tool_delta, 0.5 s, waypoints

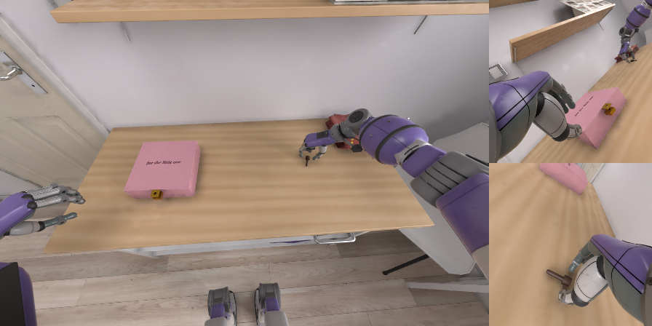R 269 549 417, 0 100 0, -96 0 27, 23, tips 15 20 124, 15 73 125, 6 43 74, -10 40 66. L -431 401 142, 33 82 46, -48 57 -66, 30, tips 15 -24 124, 21 -70 125, 4 -69 125, -12 -70 122. Base. Head -5 55. Camera 1309, 0 82 57, 100 0 0

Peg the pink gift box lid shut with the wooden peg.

R500500504500500500493t500505500i500496500m500500500r500500500 L500500500500500500499t500500500i500500500m500500500r500500500 B500500500
